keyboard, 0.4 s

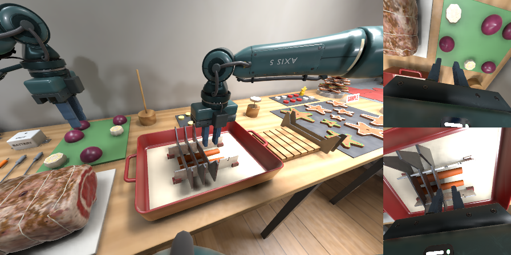R 56 251 296, -1 100 0, 95 1 31, 22. L -324 187 313, 0 100 0, -29 0 96, 29. Base. Head -3 34. Camera 339, 0 56 83, 100 0 0

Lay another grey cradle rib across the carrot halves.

R> d90 r3 w25
